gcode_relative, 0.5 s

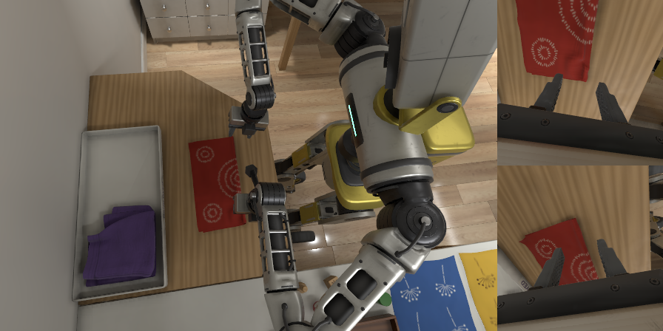R 326 -125 895, 19 1 -98, -98 6 -19, 52. L 327 125 897, 18 -3 -98, -98 5 -18, 52. Base. Camera 397 251 1688, -11 -31 -94, -99 8 8

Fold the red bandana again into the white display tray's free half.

T1 G91 G1 X4.1 Y10.9 Z1.8 A3.7 B2.2 C-15.2 S51.7
T2 G91 G1 X40.9 Y-1.4 Z6.3 A-2.3 B3.4 C-15.3 S52.5
